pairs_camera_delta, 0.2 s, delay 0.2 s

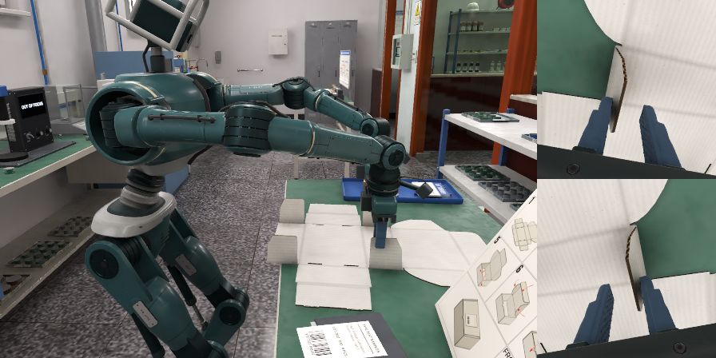R 252 134 925, 5 90 43, -14 43 -89, 30. L 283 74 1118, -1 99 16, -15 16 -98, 30. Base. Camera 478, -2 -96 -30

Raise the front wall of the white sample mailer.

R: position x=-2 y=+9 z=-15 rotation rx=-7.8 ry=-0.2 rz=+1.2 | L: position x=+3 y=-2 z=+18 rotation rx=+7.6 ry=+0.2 rz=-1.4 | base forward=+0 left=+0 turn_left=+0.0
